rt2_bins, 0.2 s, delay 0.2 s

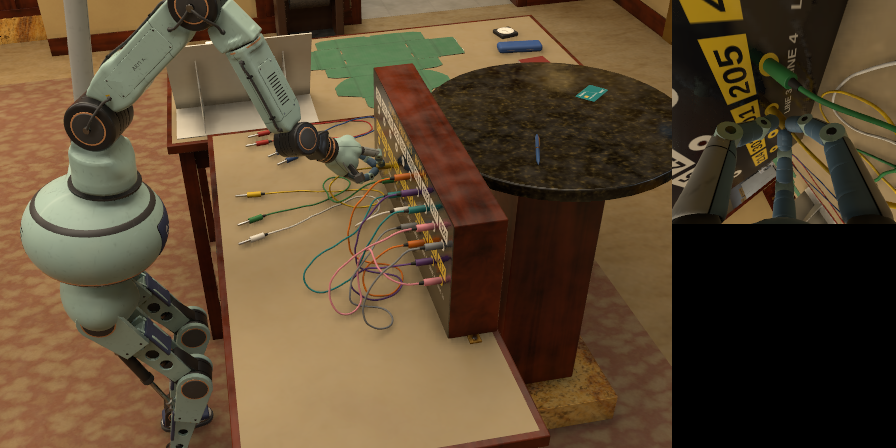R 575 -70 108, 75 33 -57, -66 44 -61, 7, tips 0 -15 147, 10 5 145, -7 5 145. Base. Camera 234 -1628 1085, 12 80 -58, 98 -18 -4

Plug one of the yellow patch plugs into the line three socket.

0 124 128 128 128 128 128 219 128 128 128 129 129 128 127 128 128 128 128 128
